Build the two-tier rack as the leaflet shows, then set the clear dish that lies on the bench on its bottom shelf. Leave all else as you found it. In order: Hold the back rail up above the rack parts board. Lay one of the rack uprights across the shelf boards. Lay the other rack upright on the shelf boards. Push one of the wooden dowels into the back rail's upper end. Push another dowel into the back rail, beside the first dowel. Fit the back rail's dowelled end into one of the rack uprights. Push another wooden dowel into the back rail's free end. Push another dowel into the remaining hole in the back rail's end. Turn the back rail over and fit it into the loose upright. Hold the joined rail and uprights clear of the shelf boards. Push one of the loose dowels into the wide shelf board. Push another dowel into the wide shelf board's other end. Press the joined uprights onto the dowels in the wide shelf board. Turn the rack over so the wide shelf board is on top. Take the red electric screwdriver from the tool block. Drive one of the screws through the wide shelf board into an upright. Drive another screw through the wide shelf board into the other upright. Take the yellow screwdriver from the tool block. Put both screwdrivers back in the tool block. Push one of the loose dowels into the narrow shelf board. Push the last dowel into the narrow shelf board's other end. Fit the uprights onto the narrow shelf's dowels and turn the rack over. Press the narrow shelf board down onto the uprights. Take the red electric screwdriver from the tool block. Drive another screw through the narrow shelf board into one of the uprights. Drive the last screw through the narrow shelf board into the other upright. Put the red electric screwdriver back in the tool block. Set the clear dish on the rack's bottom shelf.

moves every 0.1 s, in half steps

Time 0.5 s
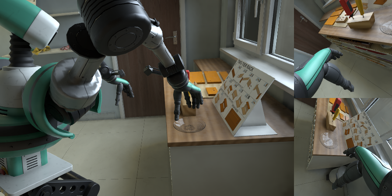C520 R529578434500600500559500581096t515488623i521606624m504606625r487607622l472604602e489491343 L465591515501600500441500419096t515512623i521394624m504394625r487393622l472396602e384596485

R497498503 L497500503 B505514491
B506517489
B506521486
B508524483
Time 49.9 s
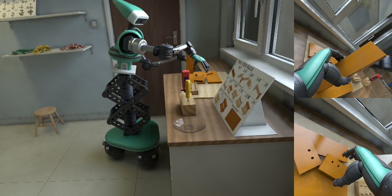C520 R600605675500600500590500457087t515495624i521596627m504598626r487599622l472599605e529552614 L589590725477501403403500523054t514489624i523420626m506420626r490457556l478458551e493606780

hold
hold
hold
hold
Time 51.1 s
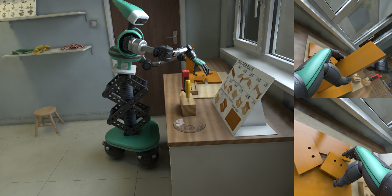C520 R601612674500600500590500456087t515494624i520595627m504598626r487599622l473598606e528555615 L589590725477501403403500523054t514489624i523420626m506420626r490457556l478458551e493606780

R500534497
R499528498i501507498
R500514500t500505501 Lt502469494i500515497
Rt501500500
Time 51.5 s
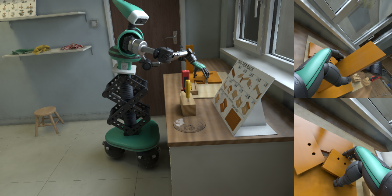C520 R601618674500600500589500455087t515495624i521597627m504598626r487599622l473598606e528558616 L589590725477501403403500523054t514489624i523420626m506420626r490457556l478458551e493606780

Rt500499500i500502499m500501500
Rt500501500i500499499m500498500r500497500l500499500
Rt500507500i500495499m500492500r500492500l500495502
Rt500511500m500489500r500488500l500491503
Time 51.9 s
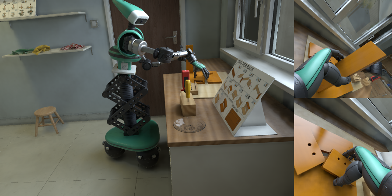C520 R601618674500600500589500455081t515498625i521594628m504595626r487596622l473594607e528558616 L589590725477501403403499523054t515489624i524420625m506420625r490457556l478458551e493606780

Rt500510500i500497498m500489500r500488500
Rt500504500i500494499m500495500r500495500l499496500
Rt500499500i500501500m500500499r501500500l499502499
Rt501520499i500494501m500495499r501498500
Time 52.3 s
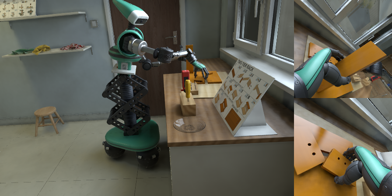C520 R601618674500600500589500455069t515504625i521589626m504588626r487587622l473583611e528558616 L589590725477501403403499523054t515489624i524420625m506420625r490457556l478458551e493606780

Rt502541493i500483500m500490499r500495500
Rt504553484i499474497m501484497r500492500
R499498498t503550485i499474497m501483497
R497494497t503551483i500471496m501479496r501491499l499500499
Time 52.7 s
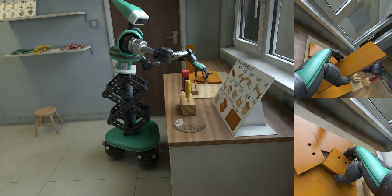C520 R601618674500600500589500455063t517510625i520589626m504588625r487587622l473584611e528558616 L589590725477501403403499523054t515489624i524420625m506420625r490457556l478458551e493606780

R495494491t501547485i500473496m501480496l499500499
R494494487t499540490i500478498m501484498r501493500l499501498
R493498485t498533493i500483499m501488498r500495500l499503498e492492486
R492502486t497524497i500489500m500490499r500496500e492492486
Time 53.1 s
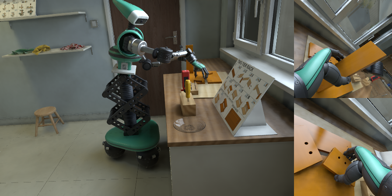C520 R600618672500600500589500455064t517509625i521588626m504587625r488587622l473583610e527557614 L589590725477501403403499523054t515489624i524420625m506420625r490457556l478458551e493606780

R494506489t497515498i500493500m500493499r500498500
R495510491t497510499i500496500m500494500
R497508497t498509500i500498500
R499508498t499509500i500497500m500495500
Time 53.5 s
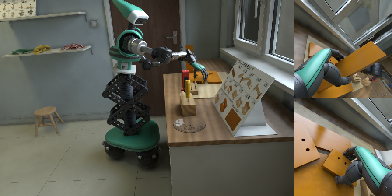C520 R599619670500600500589500455066t515507624i521588626m504587626r487587622l472585609e526557613 L589590725477501403403500523054t515489624i524420625m506420625r490457556l478458551e493606780

Rt500504500i500499500m500498500r500499500
Rt501501500i500501500m500501500r500501500
Rt501500500i500502500m500502500r500502500l500502500
Rt501499500i500502500m500502500r500502500l500503500
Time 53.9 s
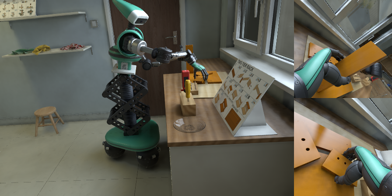C520 R599620670500600500589500455068t515506624i521589626m503589626r487588622l472585609e526557613 L589590725477501403403500523054t514489624i524420625m506420625r490457556l478458551e493606780

Rt500498500i500502500m500502500r500503500l501501500
Rt500493500i500505500m500505500r500506500l500506499 Lt503469494
Rt500486500i500511500m500510500r500510500l500512496
Rt500485499i500509500
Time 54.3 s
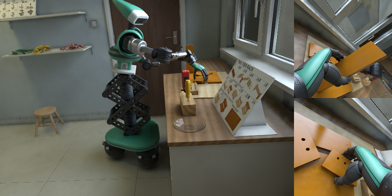C520 R599620670500600500589500455082t515498625i521595626m503595626r487595622l472594608e526557613 L589590725477501403403500523054t515489624i524420625m506420625r490457556l478458551e493606780

Rt500492499m501504500
R500496500t500501500i500500499l500502499
R500480500t500504501i500499500
R500462500i500499499
